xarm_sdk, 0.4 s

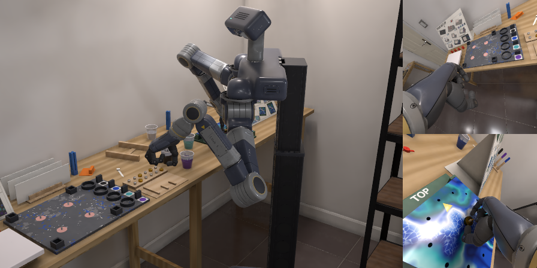R 174 -573 43, -1 0 -100, -42 -91 0, 17, tips 17 24 106, 18 69 108, 7 44 69, -10 41 59, -22 39 54. L 322 380 274, 0 0 -100, -100 0 0, 15, tips 17 -26 107, 17 -68 108, 6 -44 74, -10 -40 66, -21 -39 60. Base. Camera 24 1741 934, 11 -92 -36, -99 -12 0
right.set_servo_cartesian([174.2, -573.2, 43.2, 179.9, 0.5, -24.7])
right.set_gripper_position(152)
right.move_thumb(17.4, 24.4, 106.4)
right.move_index(17.8, 69.4, 108.2)
right.move_middle(6.6, 43.8, 68.8)
right.move_ring(-10.0, 41.0, 59.3)
right.move_little(-21.5, 39.3, 54.5)
left.set_servo_cartesian([321.6, 380.3, 273.8, 180.0, -0.2, -89.8])
left.set_gripper_position(133)
left.move_thumb(17.5, -25.9, 106.6)
left.move_index(17.1, -68.3, 107.6)
left.move_middle(6.3, -43.6, 73.8)
left.move_ring(-9.5, -40.0, 65.8)
left.move_little(-20.9, -38.8, 59.7)
base.move(0.0, 0.0, 0.0)

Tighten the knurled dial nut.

right.set_servo_cartesian([176.6, -576.2, 42.3, 179.9, 0.1, 22.0])
right.move_thumb(17.9, 24.5, 106.6)
right.move_index(17.1, 69.4, 107.2)
right.move_middle(6.6, 43.8, 73.8)
right.move_ring(-10.0, 40.7, 63.2)
right.move_little(-20.9, 39.3, 57.9)
left.set_servo_cartesian([321.6, 379.8, 273.9, 180.0, -0.2, -89.8])
left.set_gripper_position(134)
left.move_thumb(17.4, -25.6, 106.6)
left.move_middle(6.3, -43.8, 73.3)
left.move_ring(-9.6, -39.9, 65.7)
left.move_little(-20.6, -38.8, 59.7)
base.move(-0.1, 0.0, 0.0)
